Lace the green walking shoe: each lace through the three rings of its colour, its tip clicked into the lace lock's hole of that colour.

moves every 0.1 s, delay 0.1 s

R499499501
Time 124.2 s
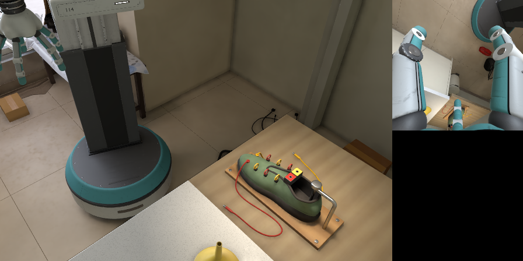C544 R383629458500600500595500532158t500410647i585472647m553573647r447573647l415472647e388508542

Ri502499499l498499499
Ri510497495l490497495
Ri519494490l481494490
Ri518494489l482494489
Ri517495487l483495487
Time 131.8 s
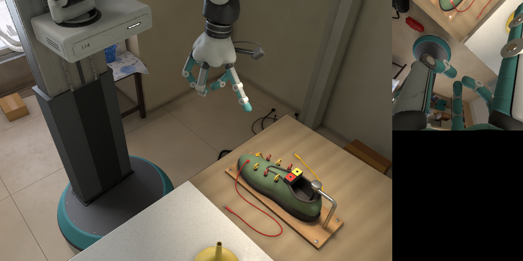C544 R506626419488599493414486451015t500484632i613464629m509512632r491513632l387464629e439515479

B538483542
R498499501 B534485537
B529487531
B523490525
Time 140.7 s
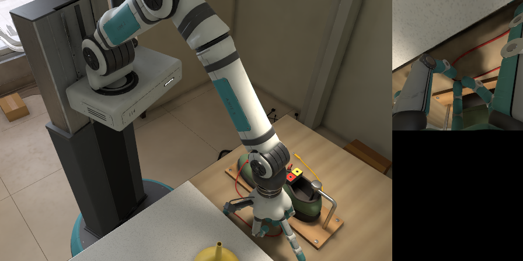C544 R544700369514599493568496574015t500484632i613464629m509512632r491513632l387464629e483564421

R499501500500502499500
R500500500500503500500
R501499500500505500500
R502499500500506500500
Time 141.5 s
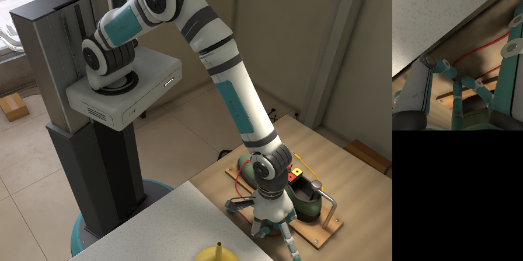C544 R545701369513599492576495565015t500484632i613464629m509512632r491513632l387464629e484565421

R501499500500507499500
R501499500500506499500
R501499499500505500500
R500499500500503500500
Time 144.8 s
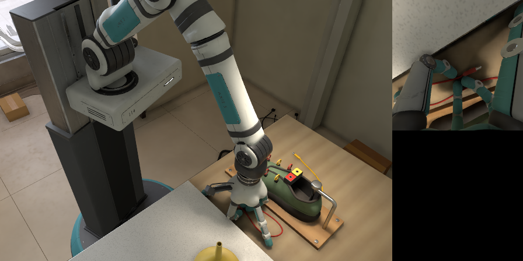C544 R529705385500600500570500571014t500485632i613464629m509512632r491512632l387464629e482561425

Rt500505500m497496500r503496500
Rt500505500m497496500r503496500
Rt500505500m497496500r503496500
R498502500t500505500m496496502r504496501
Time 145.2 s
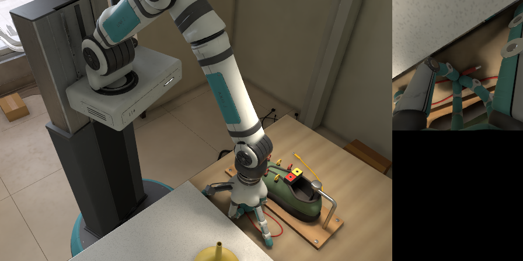C544 R529705385500600500570500571003t500491632i613464629m507507633r493508633l387464629e482561425

Rt500505500m495496502r505495502
Rt500502499m494495500
Rt500501498m497499499r506494499
Rt500503497m496499498r503498498
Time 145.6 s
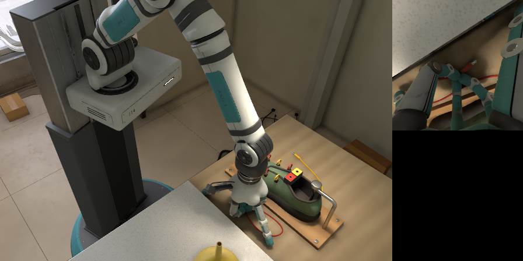C544 R530704386501600500570500571000t500493635i613464629m506504636r494505636l387464629e482561425

Rt500506496i498500502m495498497r504497497l502500502
Ri496501503l504501503
Ri495501504r504497497l505501504
R497504500i496501503l504501503
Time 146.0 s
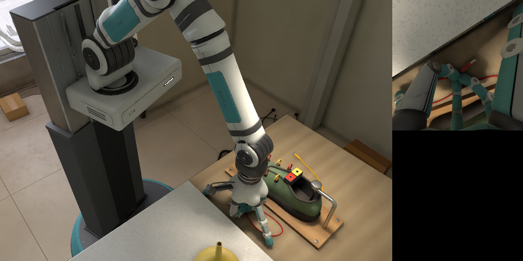C544 R530705385500600500570500571000t500493635i611464631m507504635r495505635l389464631e482561425

R497503500i494502505l506502505
R497499500
R497494500i495502504l505502504
R498487500i497501502
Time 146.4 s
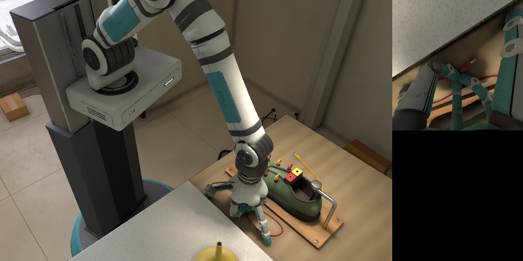C544 R529704385500600500570500571000t500493635i605466636m507504635r495505635l395466636e482561425

R498481500
R498481501
R499485500
R500492500
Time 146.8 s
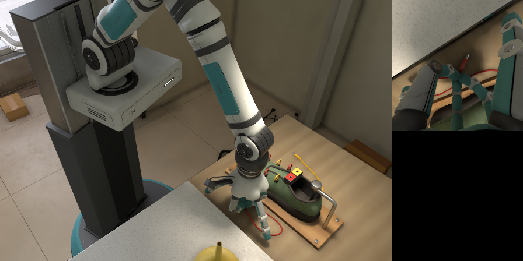C544 R529698385500600500570500571000t500493635i602467638m507504636r495505635l398467638e478557428

hold
R499499500
hold
hold
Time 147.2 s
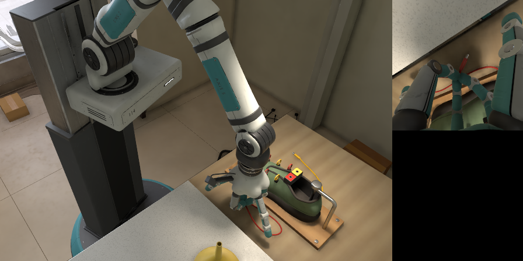C544 R529696385500600500570500571000t500493635i602467638m507504636r495505635l398467638e478556428

hold
R498494501500502500500
R497487502500504500500
R496477503500507500500
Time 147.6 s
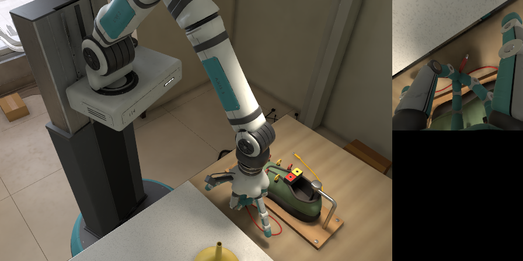C544 R529695385500600500571500570000t500493635i602467638m507504636r495505635l398467638e477556429

R495468504500510500500
R494460506500514500500
R494455507500517500500
R493455509501519500500
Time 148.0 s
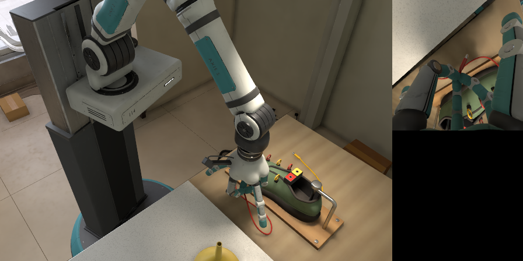C544 R527682387500600500581500559000t500493635i602467638m507504636r495505635l398467638e470549435

R492459511501522500500
R491464513500525500500
R490469516500527500500
R490472517501529500500
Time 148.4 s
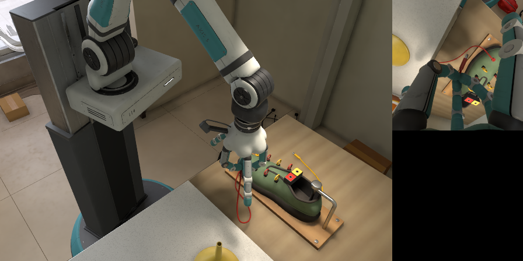C544 R524664392500600500596500529000t500493635i602467638m507504636r495505635l398467638e460542444

R491473517501529500500
R491473518501529500500
R490473518500530501500
R489474518500530501500
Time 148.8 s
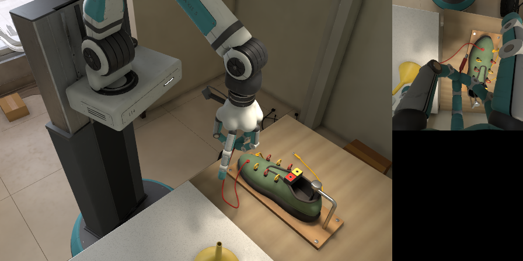C544 R521652400501600500599499485000t500493635i602467638m507504636r495505635l398467638e450538453

R490474517501530500500
R491476516501530500500
R492481514500530500500
R495489510500530500500
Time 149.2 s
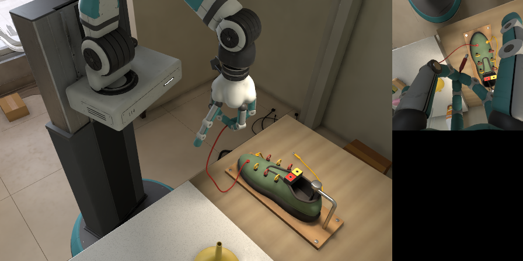C544 R517641408500600500582500443000t500493635i602467638m507504636r495505635l398467638e441536460

R497496505501530500500
R499505500501530500500
R500511497500530500500
R501515495500530500500
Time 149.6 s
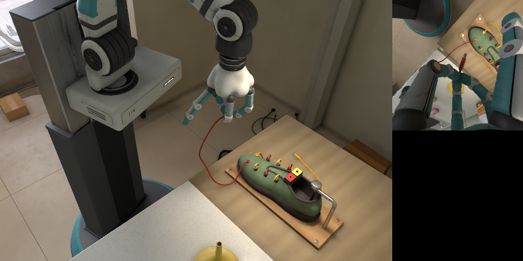C544 R516639411500600500548500413000t500493635i602467638m507504636r495505635l398467638e438536462

R502516495500530500500
R501516495500530500500
R501515495500529499500
R501515495500530499500
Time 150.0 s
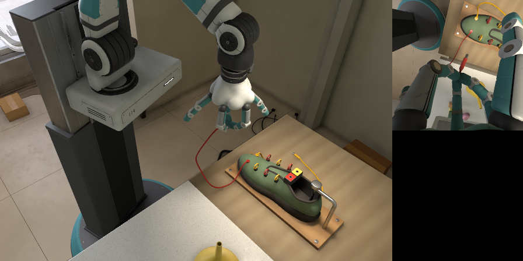C544 R517646409500600500505500400000t500493635i602467638m507504636r495505635l398467638e443536459

R502516496500530500500
R505519499500529500500
R508522503500528500500
R512527508499527499500
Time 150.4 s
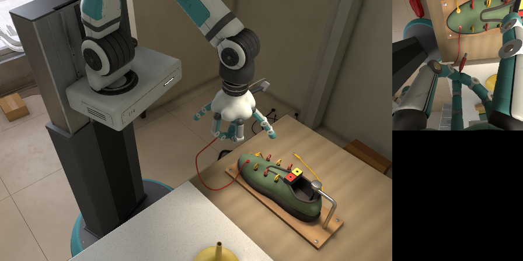C544 R519654407500600500461500408000t500493635i602467638m507504636r495505635l398467638e448537456

R516530513498525498500
R520531520497522496500
R522530524495518494500
R521525525492513493500
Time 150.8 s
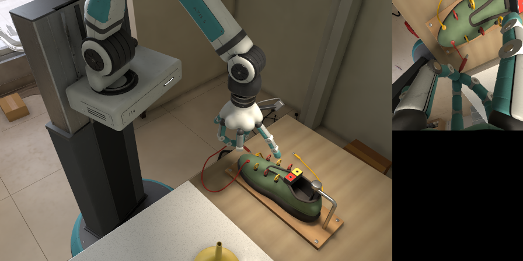C544 R526667413502600498429500429000t500493635i602467638m507504636r495505635l398467638e456539453

R520519523490509492500
R516514518491505492500
R512510513494503493500
R507506507496502495500
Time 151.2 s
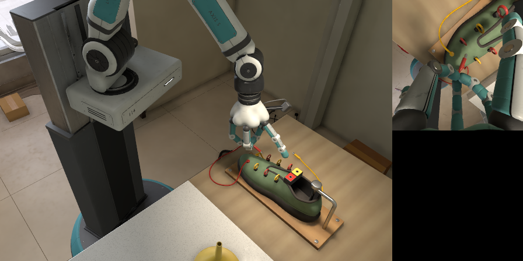C544 R536677422511598483420499441000t500493635i602467638m507504636r495505635l398467638e463541455

R503503503498501497500
R500501501
hold
hold
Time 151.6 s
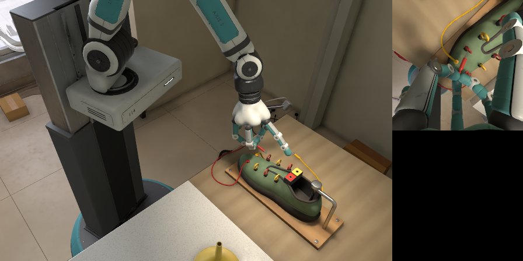C544 R538679424515597479418500442000t500493635i602467638m507504636r495505635l398467638e465541456

hold
R499501499
R499504497
R500505496
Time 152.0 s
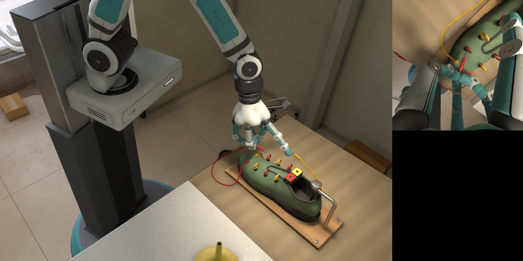C544 R538679424515597479418500442000t500493635i602467638m507504636r495505635l398467638e465541456

R502504496
R504503496
R504503496
R504502496
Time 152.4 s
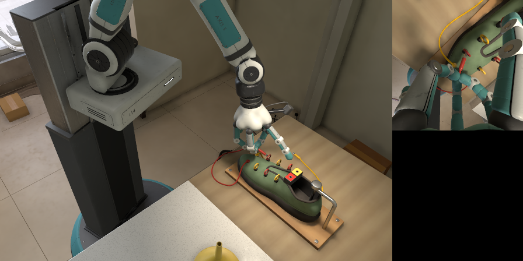C544 R540681422515597480418500442000t500493635i602467638m507504636r495505635l398467638e468543454

R505502496
R505502496
R506502496
R506501496
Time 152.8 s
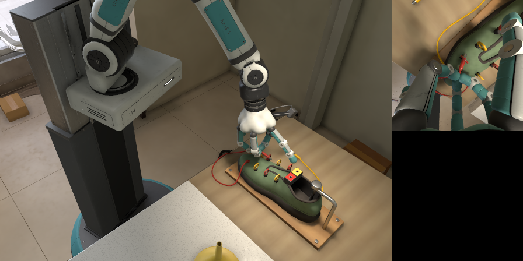C544 R542683421515597480419500442000t500493635i602467638m507504636r495505635l398467638e470544453

R506501496
R506500497
R504500498
R501500499
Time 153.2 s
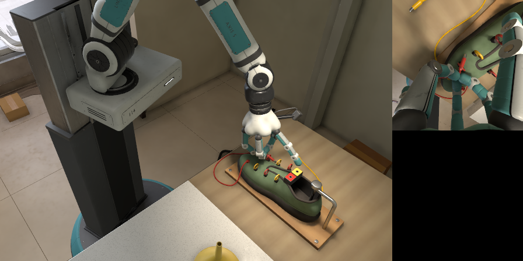C544 R546684419515597480418500442000t500493635i602467638m507504636r495505635l398467638e473545452

hold
R499499499
hold
hold
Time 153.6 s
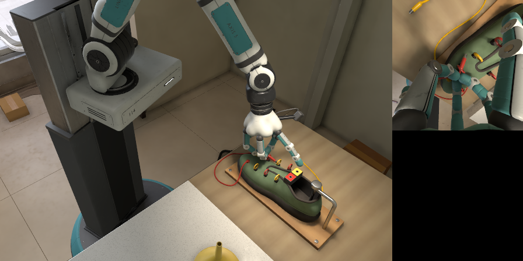C544 R546684419515597480418500442000t500493635i602467638m507504636r495505635l398467638e474546452

Rr504497497
Rt500501496i502499498m497500497r502500497l498499498
Rt500495497i507498494m500505497r499504497l493497494
Rt500492498i510497492m502508497r496508497l490497492
Rt500492500i507498494m503508499l491497493
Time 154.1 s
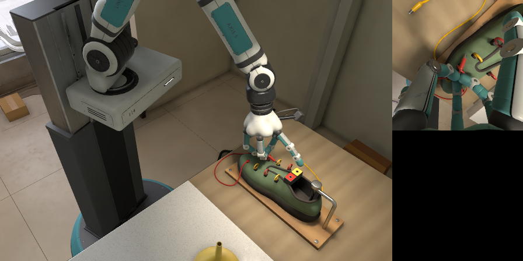C544 R546684419515597479418500442001t500492633i604466636m507505634r494506634l396466636e474546452

Ri504498496m502505500
Ri502499498
hold
Ri501500500
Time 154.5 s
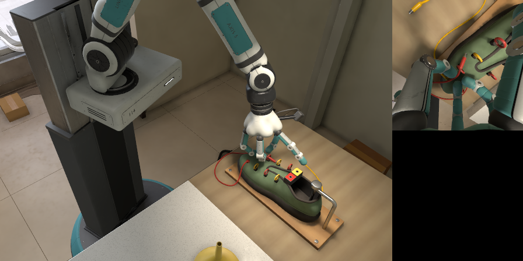C544 R546684419515597479418500442015t500484633i612463629m509512633r491513632l388463630e474546452

R498497500i501500500
R498494501
R497490502
R496487503
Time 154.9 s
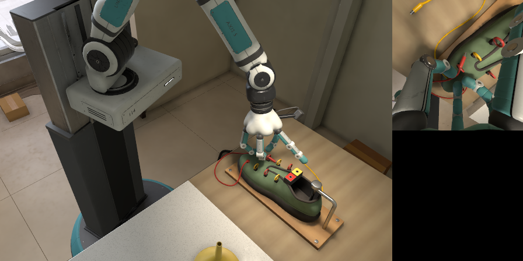C544 R546682419515597479418500442016t500484633i613463629m509513633r491513632l388463630e473545452

R496487502
R497490502
R498495501
hold
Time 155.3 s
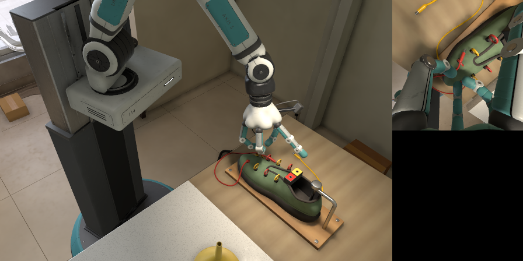C544 R545678420515597479419500442016t500484633i613463629m509513633r491513632l388463630e469543454

hold
R499499499498498501500
R500500499496495502500
R501501500494492504500
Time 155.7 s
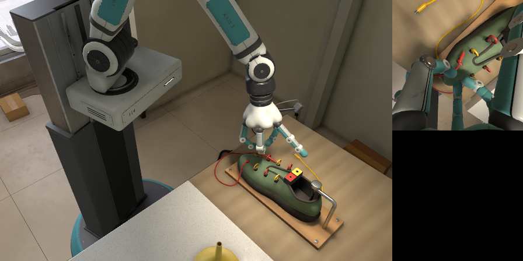C544 R545678420514596478420498440016t500484633i613463629m509513633r491513632l388463630e469543454

R501501500492489505500
R501501500491487506500
R501502500490486507500
R501502500490487507500
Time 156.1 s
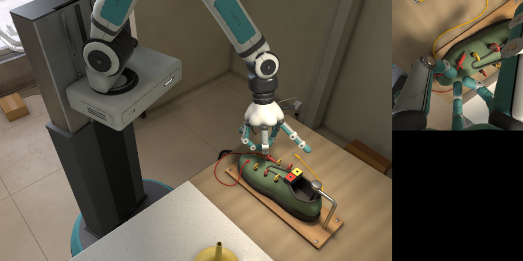C544 R546679420511594469432484428016t500484633i613463629m510513633r491513632l388463630e472544455

R501502500490487506500
R501502500490487506500
R501502500490486507500
R501502500490486507500
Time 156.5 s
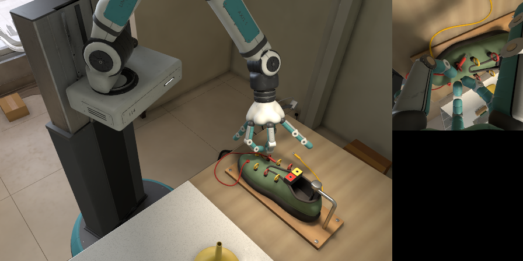C544 R547680420509590456450466420016t500484633i613463629m510513633r491513632l388463630e476546458

R500502500490487506500
R500502500490487506500
R501502500490486506500
R501502499490486507500
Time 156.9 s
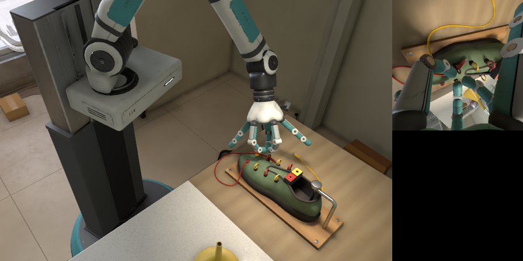C544 R548681419510583445472450418016t500484633i613463629m510513633r491513632l388463630e479548460

R501502499490487507500
R500502500489487506500
R500503500490487506500
R500502500490487506500
